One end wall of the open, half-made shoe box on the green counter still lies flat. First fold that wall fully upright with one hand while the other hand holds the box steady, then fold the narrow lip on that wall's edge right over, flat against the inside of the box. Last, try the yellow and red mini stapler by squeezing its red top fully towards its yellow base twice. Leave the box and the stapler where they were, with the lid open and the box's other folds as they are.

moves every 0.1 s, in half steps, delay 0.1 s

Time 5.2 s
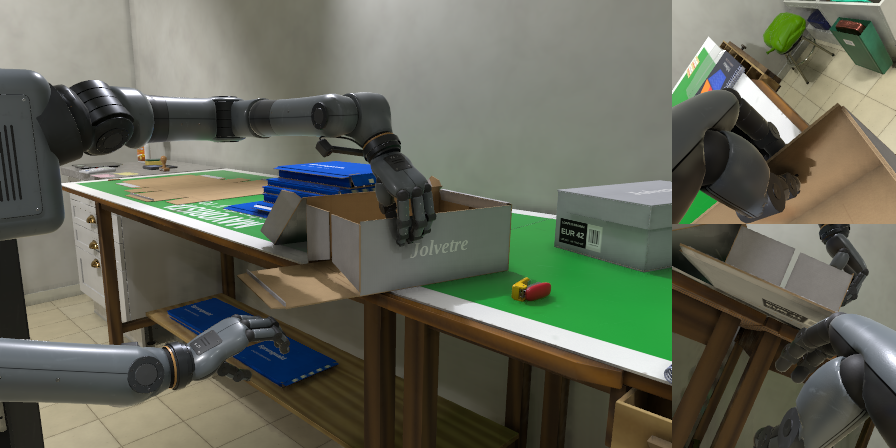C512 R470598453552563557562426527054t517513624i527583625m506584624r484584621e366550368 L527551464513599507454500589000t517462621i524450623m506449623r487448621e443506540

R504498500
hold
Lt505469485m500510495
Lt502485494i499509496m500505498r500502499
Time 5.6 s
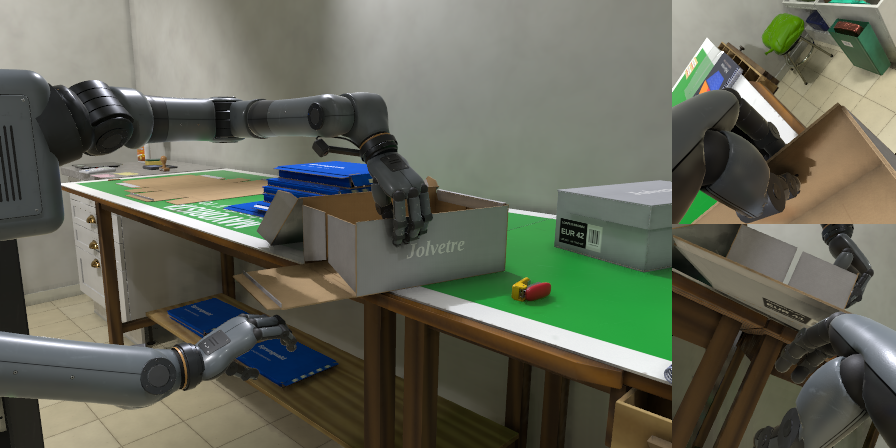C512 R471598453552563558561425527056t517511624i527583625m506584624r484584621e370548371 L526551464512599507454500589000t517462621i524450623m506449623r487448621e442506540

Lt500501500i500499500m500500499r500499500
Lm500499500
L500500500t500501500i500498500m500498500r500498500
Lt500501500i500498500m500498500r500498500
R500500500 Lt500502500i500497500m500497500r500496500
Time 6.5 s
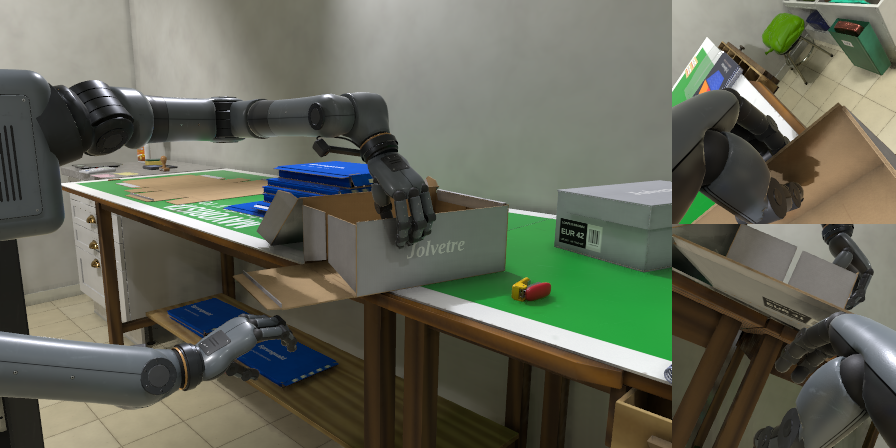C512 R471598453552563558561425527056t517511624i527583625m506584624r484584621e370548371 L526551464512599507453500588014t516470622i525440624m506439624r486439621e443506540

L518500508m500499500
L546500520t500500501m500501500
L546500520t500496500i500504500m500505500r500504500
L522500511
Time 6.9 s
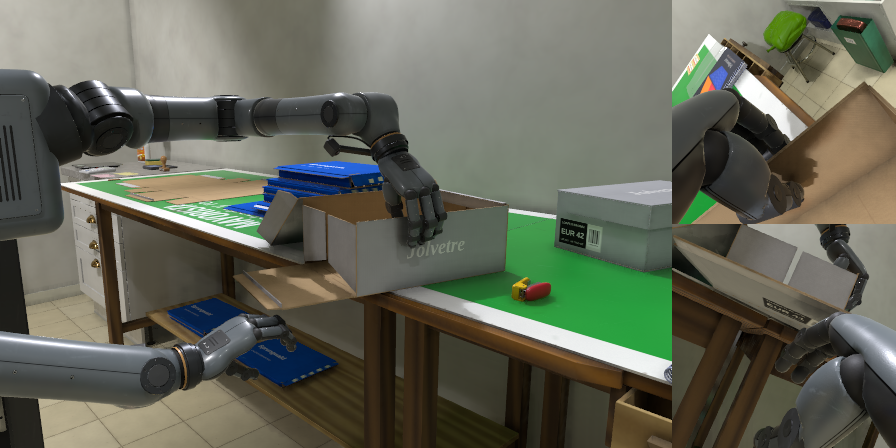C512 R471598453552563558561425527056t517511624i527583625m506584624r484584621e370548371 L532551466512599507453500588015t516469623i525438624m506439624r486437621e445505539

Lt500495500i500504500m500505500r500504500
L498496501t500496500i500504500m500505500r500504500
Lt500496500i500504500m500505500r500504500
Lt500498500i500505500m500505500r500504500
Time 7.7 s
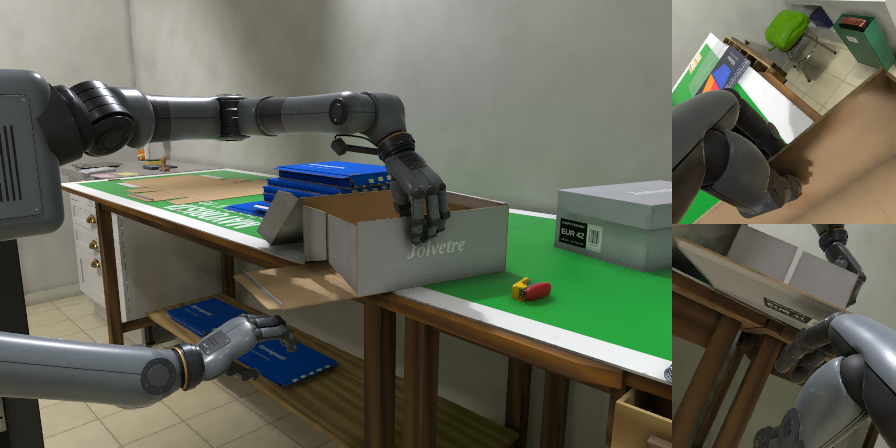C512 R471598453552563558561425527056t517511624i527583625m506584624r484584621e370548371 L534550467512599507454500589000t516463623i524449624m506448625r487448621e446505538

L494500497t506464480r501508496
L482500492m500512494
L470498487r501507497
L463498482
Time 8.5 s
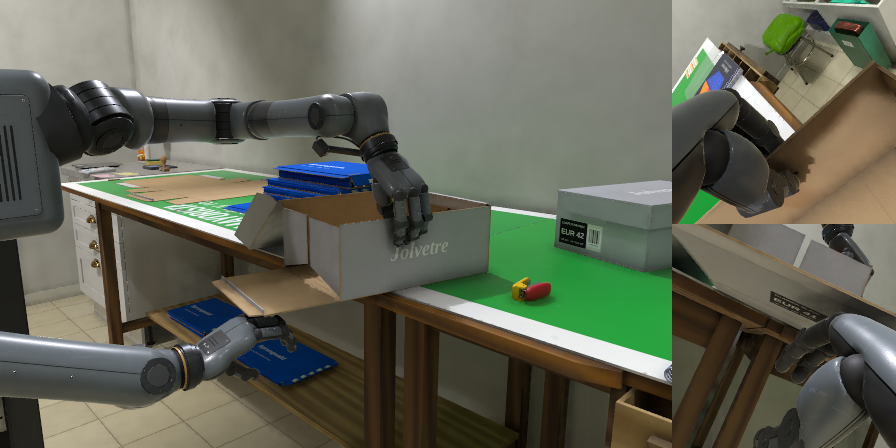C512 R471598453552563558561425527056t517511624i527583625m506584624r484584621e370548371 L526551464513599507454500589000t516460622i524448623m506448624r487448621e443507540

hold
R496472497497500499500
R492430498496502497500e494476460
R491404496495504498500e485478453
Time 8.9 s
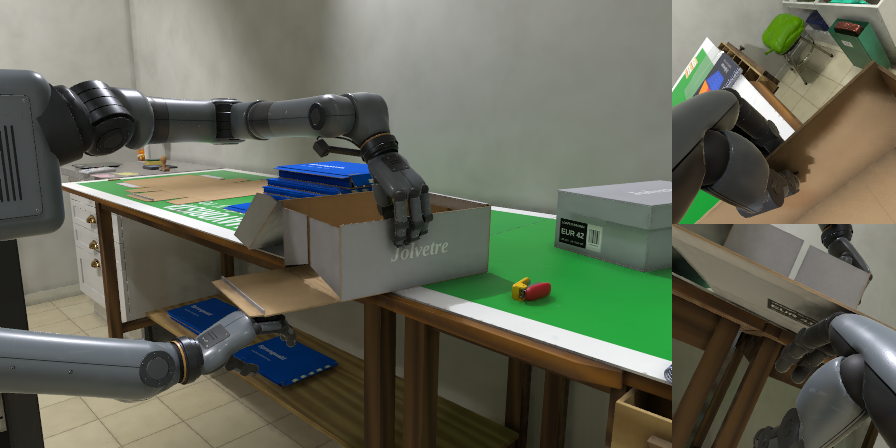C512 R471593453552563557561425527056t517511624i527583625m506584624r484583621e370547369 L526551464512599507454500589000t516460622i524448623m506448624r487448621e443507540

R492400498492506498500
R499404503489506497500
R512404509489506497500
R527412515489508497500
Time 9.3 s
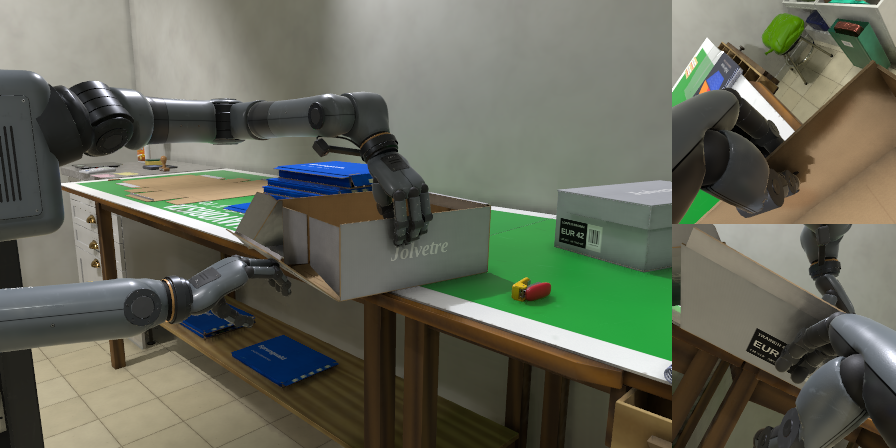C512 R470572453556566550561426530056t517511624i527583625m506583624r484583621e366545362 L526551464512599507454500589000t516460622i524448623m506448624r487448621e443507540

R537424521492508498500
R545436523492506498500
R548446524492506498500 Lt507465481i499518491r501507496
R545460523492506498500e541474532
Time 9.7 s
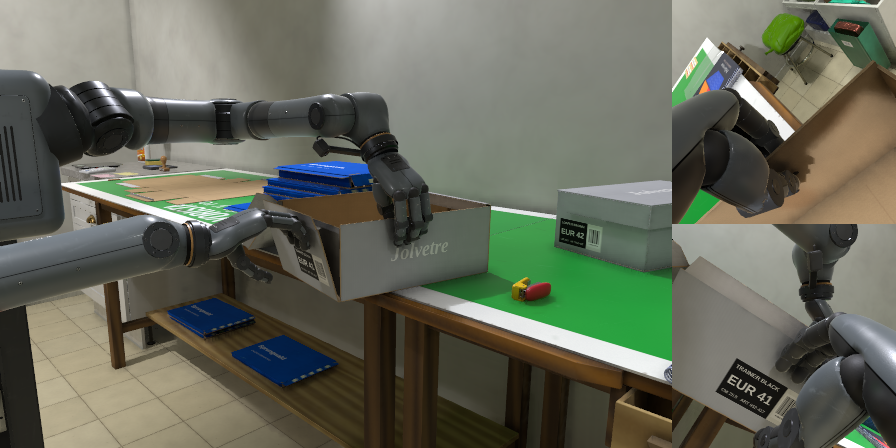C512 R479557457559569543561428532056t517511624i527583625m506583624r484583621e371544366 L526551464512599507454500589000t516460622i524448623m506448624r487448621e443507540

R539472522495504498500e537468525
R526484513497502499500e524480519
R510494506e509494509
Rm500504501e504498503
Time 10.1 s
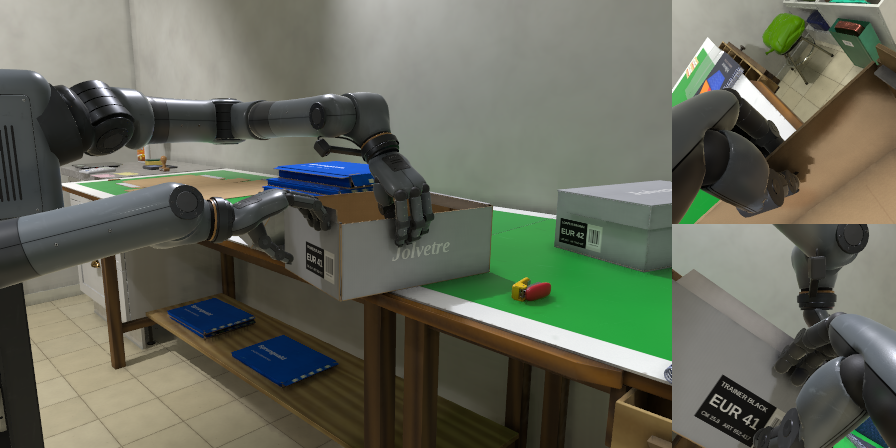C512 R486551461560570539561428533053t517511624i527581625m506579624r484583621e378538372 L527551464513599507454500589000t516460622i524448623m506448624r487448621e443507540

Ri500502500m500505501
Ri500500499m500503501
R501488497497502502500t500502500i500499500m500501501r500497500e508480493
R497468495490500503500t500508500i500496500m500499500r501494500e517452481
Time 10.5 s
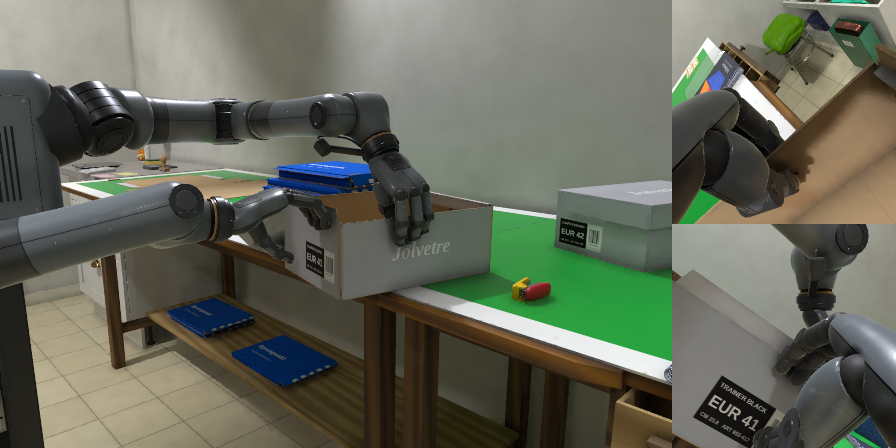C512 R486551461561569538561428533052t517511624i527581624m506578624r484583621e379538372 L527551464513599507454500589000t516460622i524448623m506448624r487448621e443507540

R503458501490500506500t501518498i499490500m500497500e525434484
R517466509492500507500t502529494i499483497m500492498r500494500e536420498
R525478516495500507500t502527493i499483497m500490498e538416511
R528490517495500507500t499493502i500501501m500501501r500499500e534420520
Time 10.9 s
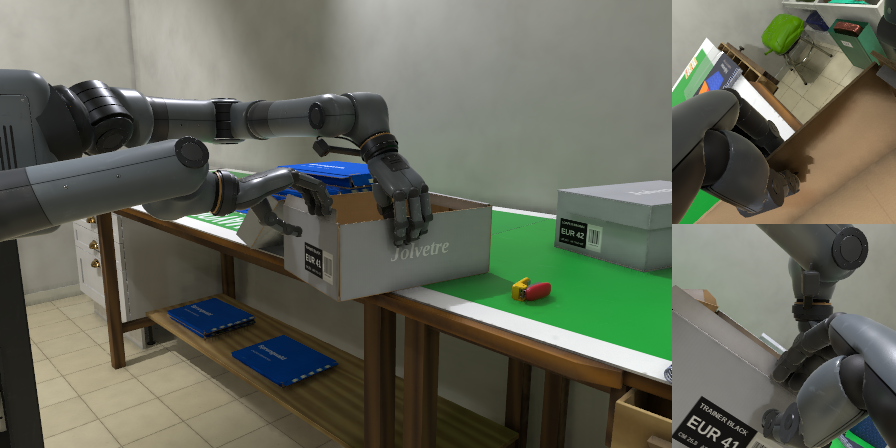C512 R488543461558574534564433537020t518533621i525568623m506571623r485575621e384526370 L526551464512599507454500589000t516460622i524448623m506448624r487448621e443507540

R525500516496498509500m500503502r500499501
R523510512494498510500t498485504i501508503m500504503r500496500
R520520507495500507500i500505502e517458527
R516530505495502507500t500502500m500504503r500499500e514470524
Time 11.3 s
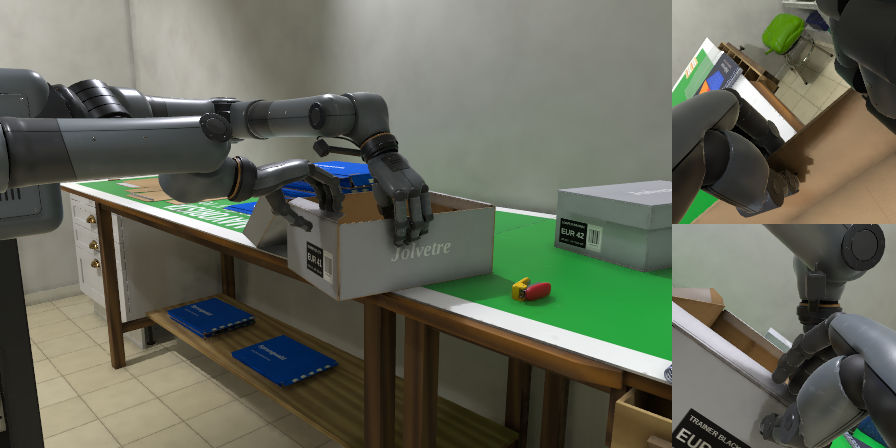C512 R492542464554578532567437539028t517523624i525568624m506568622r485572621e390510375 L526551464513599507454500589000t516460622i524448623m506448625r487447621e443507540

R514536501493502508500i500502501m500503503r500496500e510474522
R515540503492502511500t501508499i500498500m500502502r501494500 Lt508466481i499517491m500513492
R517540502492502511500t502518495i499492498m500499501
Rt503530489i499485496m500497500r500496500
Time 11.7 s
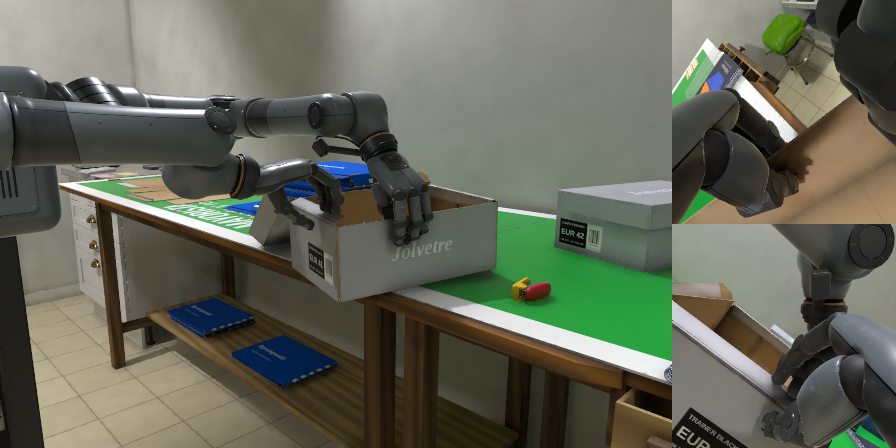C512 R492542465552580531569439540021t517528623i525566623m506565622r486566621e392504377 L526550464513599507454500589000t515460622i524448623m506447624r487446621e443506540

Rt504534484i498481494m500495499r500498500 L500502500
Rt503525487m500495499r500498500
L502504499
Rr500494498
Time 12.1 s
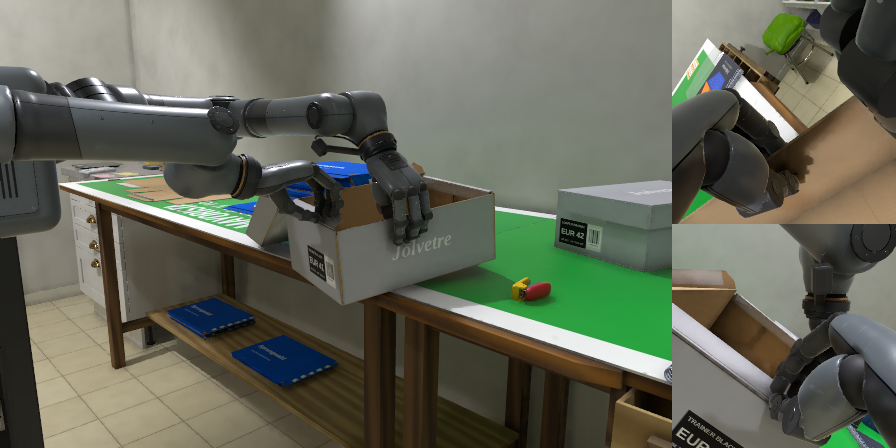C512 R493543464551581531570441540000t518542619i524553619m506559620r486565621e392502378 L526550464514599507454500589000t515461622i524448623m506448624r487447620e443506540

R514534504t503522488m500500501
R514536504m500500501
hold
R515536506
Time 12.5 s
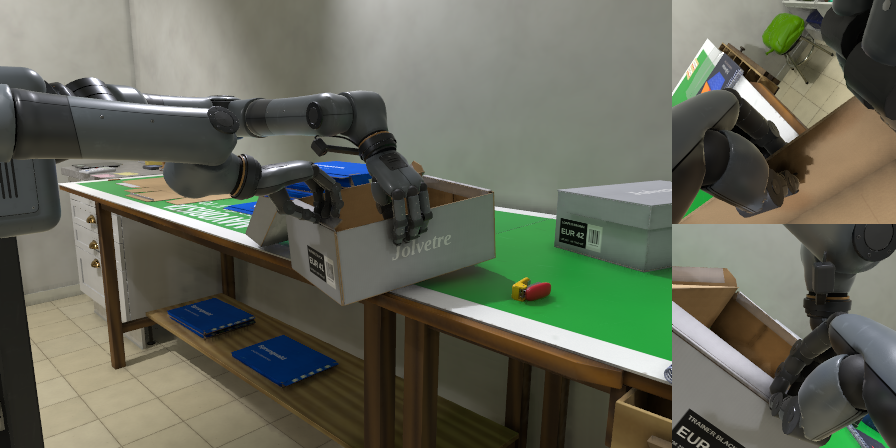C512 R493543464551581530570441540000t518543619i524553619m506558620r486564621e392501378 L526550463514599507454500589000t515461622i524448623m506448624r487447620e443506540

R515536506 L503504501
hold
Rt503522489r500495498
R512528505t502517492i500497500m500503502r500497499
R506518503t500499500i501508504m500510504r500504500e503490505 Lt509466481i499517492r501508496
R504508503t499479504i502520505m500517504r499506500e503478505
R501498502t499473505i502523505m500518505r499511500
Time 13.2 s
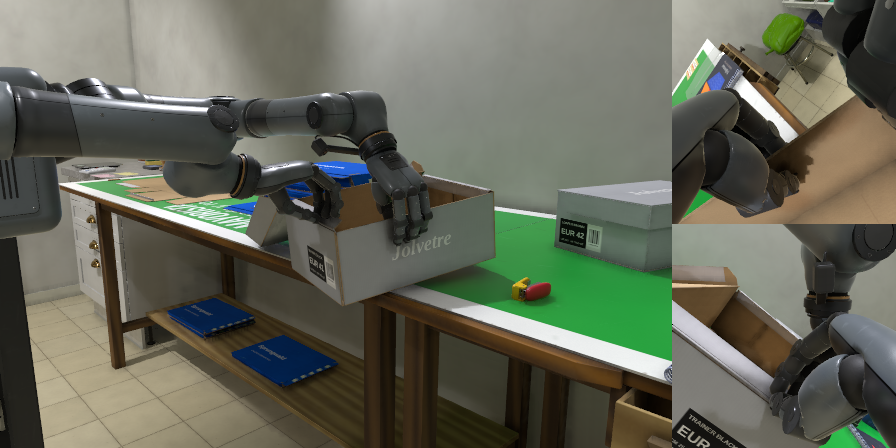C512 R492543464550581530570442541000t518543619i524554620m506559620r486565621e392500378 L526550464514599507454500589000t516461622i524449623m506448624r487447620e443507540

R503490501i502525504m500517504r499511500
R504488500i502519502m500513503r499507500
R500486500t500496500i501505500m500507501 L497500499
R501486497i500498500m500499500
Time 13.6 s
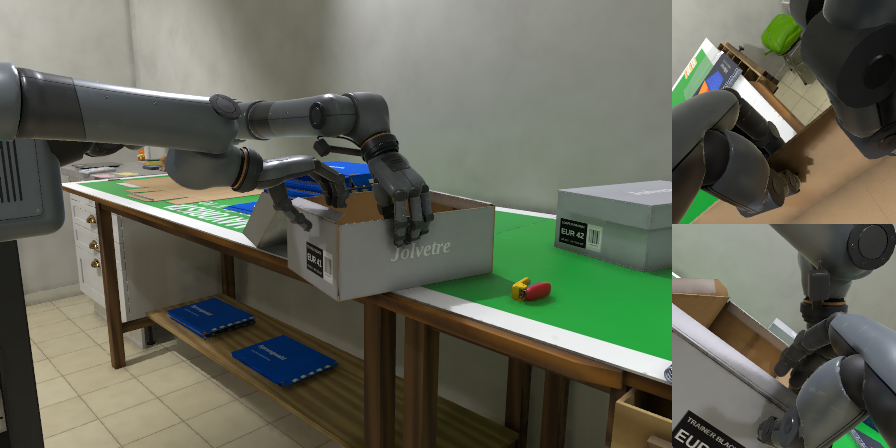C512 R493541465550582529571443541045t517518624i527580625m506579625r485577621e392496378 L526551464512599507454500589000t517461623i524449624m506448624r487448620e443507540

R501488497i500495500
Rm500496499 L499500498
hold
R500500500 L500500500
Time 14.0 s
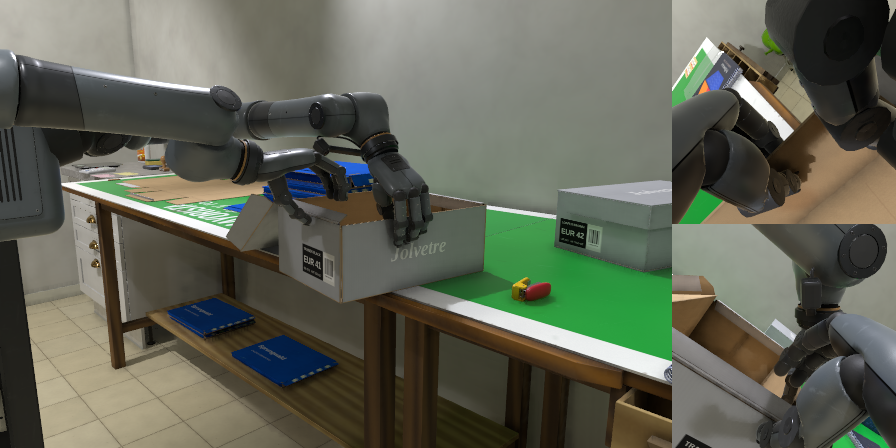C512 R493538464550582529571443541045t517516624i526578625m506578625r485578621e392493379 L526551464512599507454500589000t517461623i524448624m506449624r487450619e443507540

hold
Ri500499500
R497510499502498499500t500501500i500498500r500497500
R494526497504498495500t501510499i500494499m500497500r501494500
R494532497503498494500t500503500i500497500r500498500
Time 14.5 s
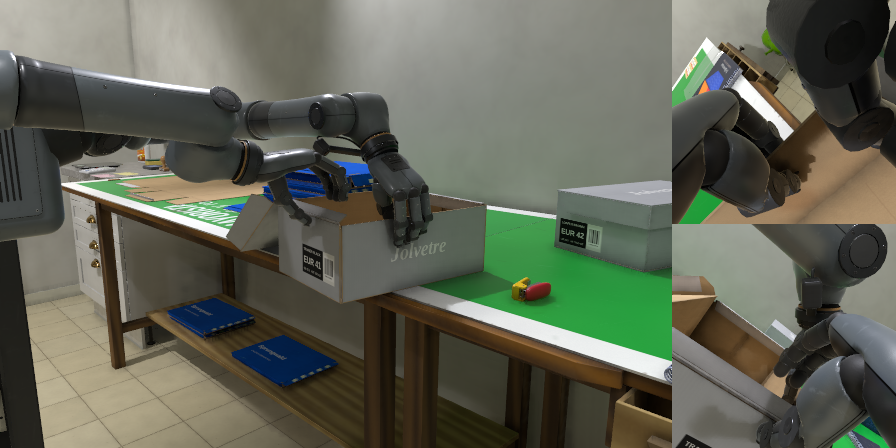C512 R493539464550582529571442541044t517516624i526576625m506577624r485577621e392494378 L526551464512599507454500589000t517461623i524448624m506449624r487450619e443507540

R499532498t500504500i500495500m500495500r500495500
R501528502498500501500t499503500i500501500m500495500r500499500 Lt507465481i499517491m500511494r500504498
R502522503497500506500i500501500m500495500r500499500
R503512501497500506500t500504500m500495500r500501500 L500500500
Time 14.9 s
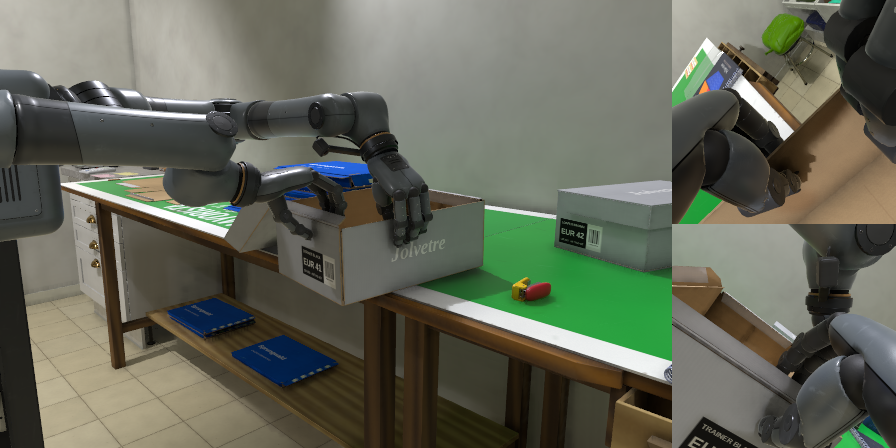C512 R493546464551580531569440541033t517522624i526572625m506572624r485573621e392502377 L526551463512599507454500589000t517461623i524448624m506449624r487450619e443507540

Rt501505499i500495500m500499500r500499500
Rt502517495i499487497m500497498r500497499
Rt503530489i498479495m500493497r500495499
Rt503527490 L500500500
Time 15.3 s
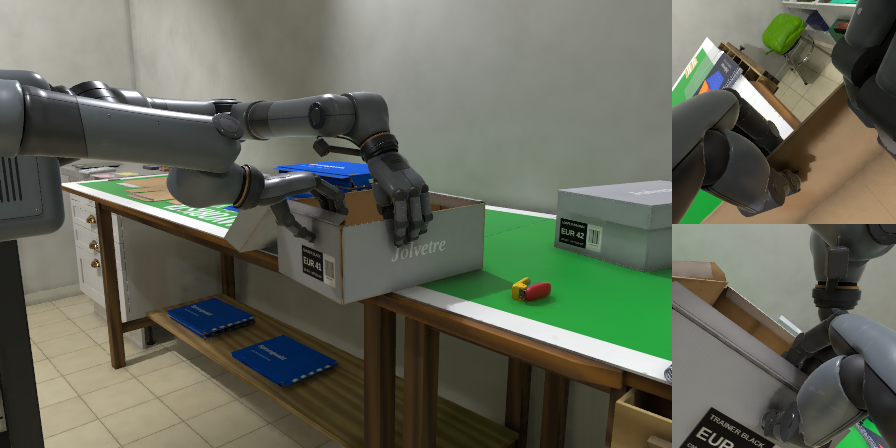C512 R493547464549582529570443542024t517529623i526570624m506568624r485572621e393499379 L526551464512599507454500589000t517461623i524448624m506449624r487450619e443507540

Rt504530488i499482495m500494499r500496500
Rt505531486i499482494m500496499r500496500
R501500502t505533485i498481494m500494499r500496499
R503500501t503525488i499484495m500494499r500496499
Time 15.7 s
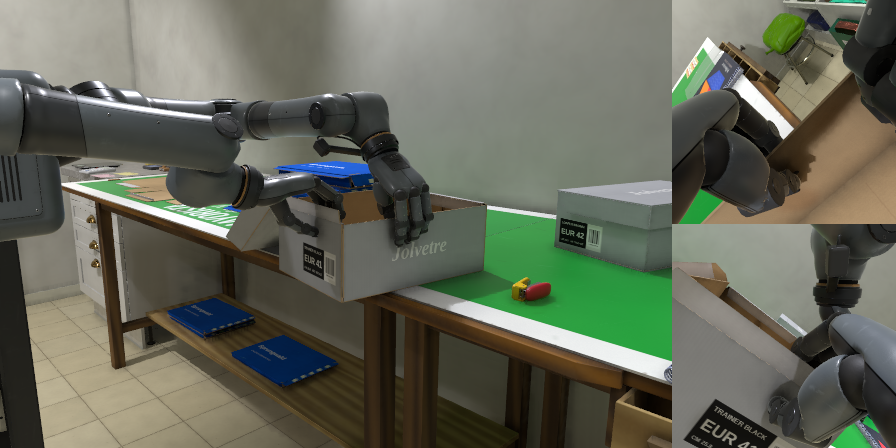C512 R493548464548583529571444542004t518540620i525560622m506561622r486567620e392499379 L527550464513599507453500589000t517460622i524448624m506448624r487449619e443507540

R503500501m500494499r500496499
Rt504526487i499482494m500493498
R502498499t504528485i499482493r500498500
hold
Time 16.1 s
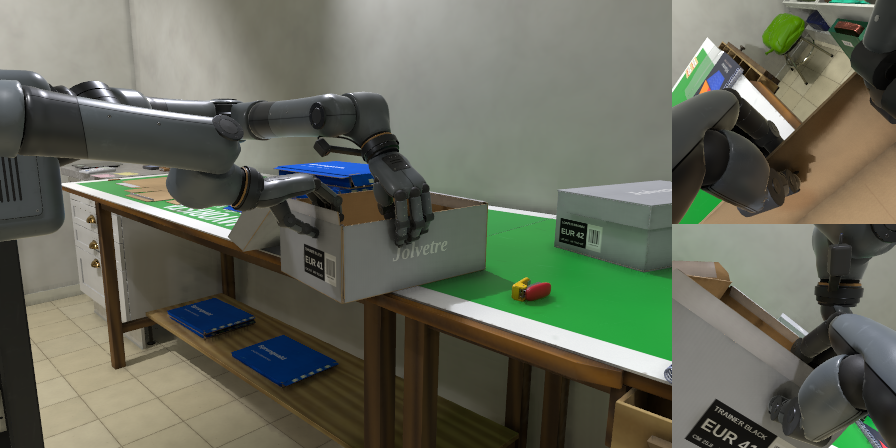C512 R493548464548583529571444542002t517540620i525559623m506558622r486563619e393499379 L527551464512599507454500589000t517460622i524448624m506448624r487449619e443507540

Rt504527487i499484494
Rt502514495i499492498m500497499
Rt500499500i500499500m500501500r500500499
Rt500499500i500501500r500501500
Rt500499500m500502500r500502500
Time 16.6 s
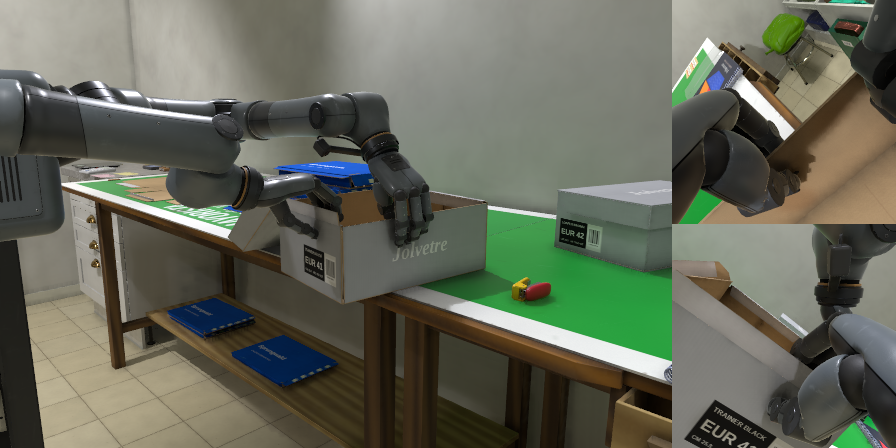C512 R492548464548583529571444542005t517537621i525560623m506558623r486563619e393499379 L527551464513599507454500589000t517460622i524448624m506448624r487449619e443507540

Rt500499500i500502500m500502500r500503500
Rt500498500i500503500m500504500r500504500 Lt507466481m500512492r500504498
Rt499488501i501511501m500510501r499509501
Rt499485502i501511501m500510502r499507501
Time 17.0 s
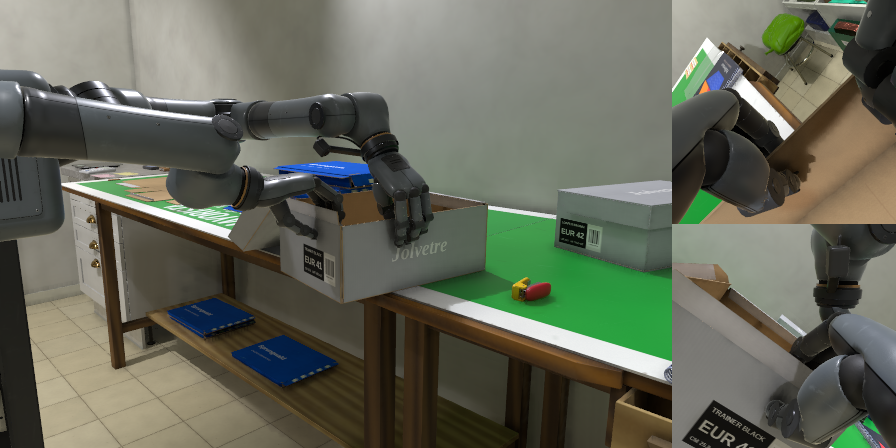C512 R493548464549582529571443542011t517535621i525563623m506562622r486567620e392499379 L526551464512599507454500589000t517460622i524448624m506448624r487449619e443507540

Rt499485502i501507501m500508502r500504501
Rt500494501m500504501r500500501
hold
hold
R497482499501500497500t500499500i500502500m500503500r500502500
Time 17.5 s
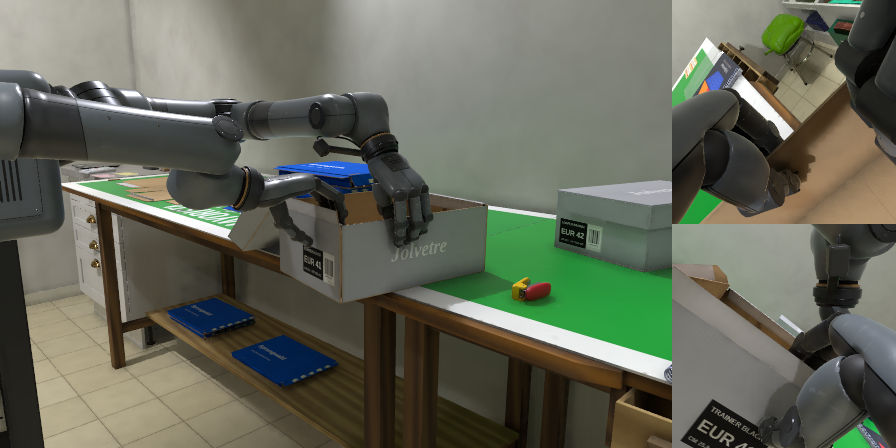C512 R493548464549582529571443542035t517521623i526572625m506571625r485572621e392500379 L526551464512599507454500589000t517460622i524448624m506448624r487449619e443507540

R496456497503500494500t500500501i500501500m500501500r500501500
R489450492505500493500t500497500i500504500m500504500r500504500
R478464485506500490500t500499500i500501500m500501500r500500499
R469482481508500489500t500496500i500503500m500504500r500503500
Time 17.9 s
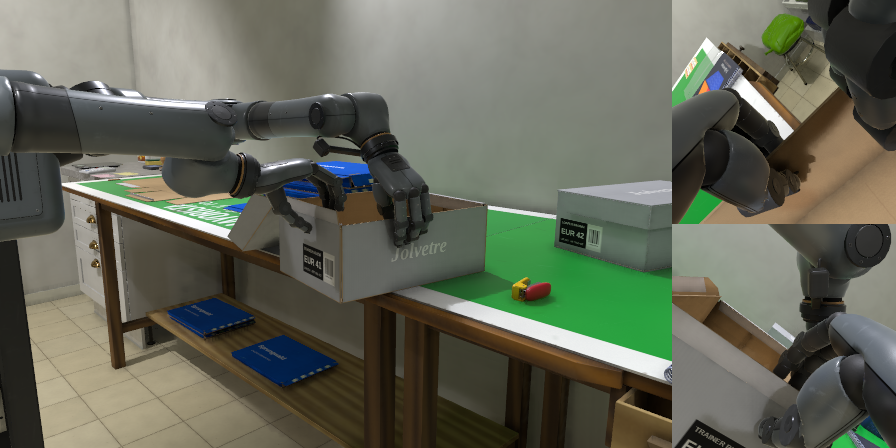C512 R492541464552580531568440541037t517520624i526574625m506573625r485574621e391500375 L526551464512599507454500589000t517460622i524448624m506448624r487449619e443507540

R464498477506500490500
R468514479505500493500m500502500
R477530488504500495500r500501500
R487530493
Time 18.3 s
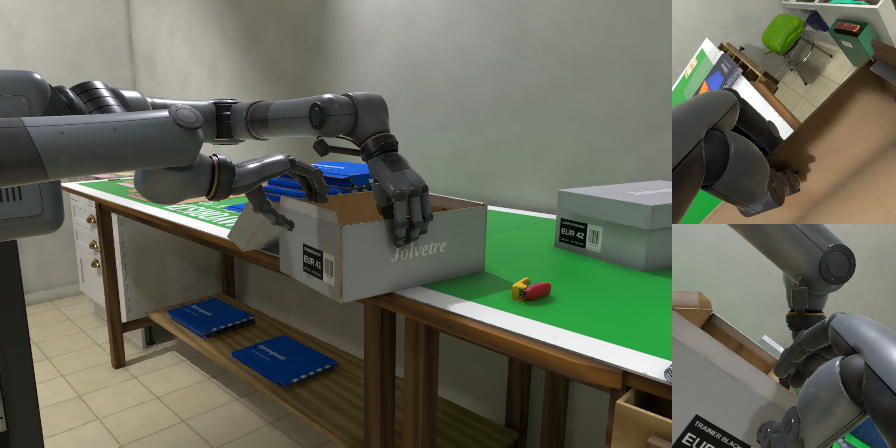C512 R485540459558574535564433538044t516517624i526576625m506577625r485577621e385513365 L526551464512599507454500589000t517461622i524448624m506448624r487449619e443507540

hold
hold
R501500502t500501500
R507500505
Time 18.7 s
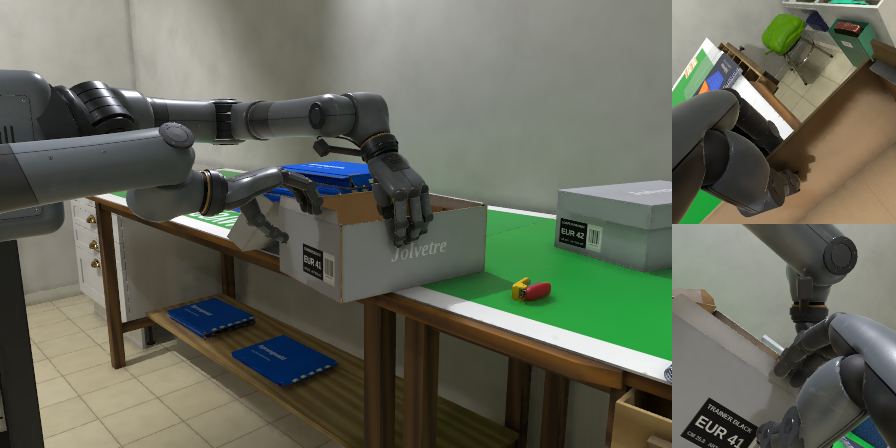C512 R484543458558573535563432537044t516516624i526577625m506577625r485577621e383518364 L526551464512599507454500589000t517460622i524448624m506448624r487449619e443507540

R515498510r500499500
R518494513498500501500t501505500i500498500m500499500
R518492513497500504500t500503500i500497500m500497500r500497500
R521496513496500505500t500506499i500498500m500498500
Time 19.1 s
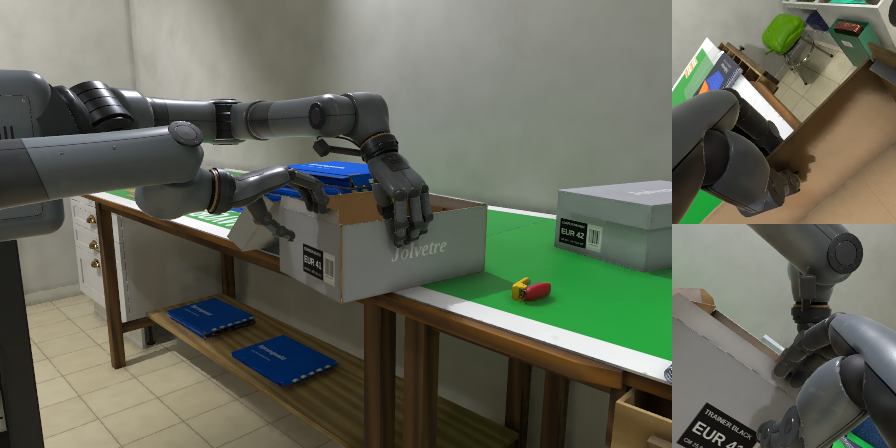C512 R486543460558574535563432538042t517518624i526575624m506576624r485576621e386515367 L526551464512599507454500589000t517461622i524448624m506448624r487449619e443507540

R520500512497500506500t501511498i500495500m500496500r500497500
R517506511496500509500t501516497i499493499m500496499
R517510509495500507500t501512498m500496500r500497500
R513520507494500506500t499493501i500502500m500500501 Lt506466481i499518491m500512493r500503499
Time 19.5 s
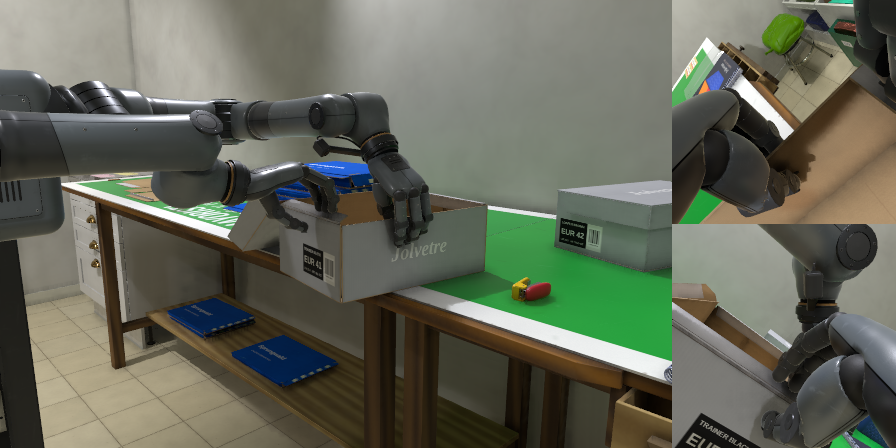C512 R490542463554577533566437540025t517529622i526569624m506571624r485573621e390506372 L526551464512599507454500589000t517460622i524448624m506448624r487449619e443507540

R507520505497500504500t499489502i500505501
R503512501499502503500i500505502
hold
hold
